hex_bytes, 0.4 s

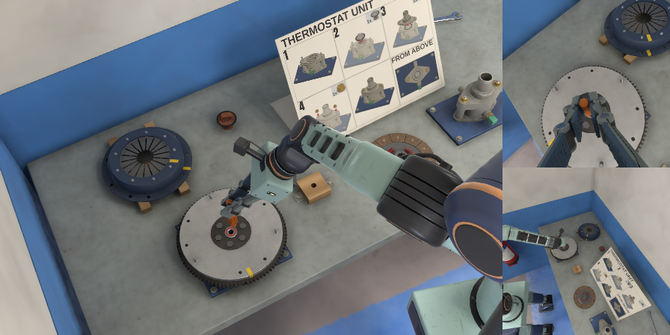R -112 1103 670, -59 81 2, 4 0 100, 12. Base. Camera 1254, -5 82 57, 100 6 0

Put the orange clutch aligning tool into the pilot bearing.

7EA7D088F82F8067CFFE3800800800
